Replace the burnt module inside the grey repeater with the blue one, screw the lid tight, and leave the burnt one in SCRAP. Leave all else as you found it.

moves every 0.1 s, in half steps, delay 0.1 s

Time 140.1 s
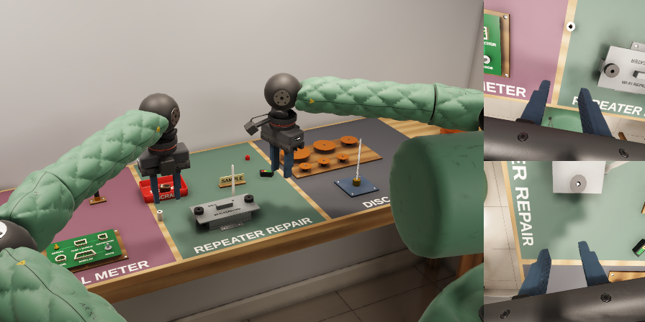C528 R522668551500600500439500579038e646620525 L453668522500600500594500535038e412618401

done
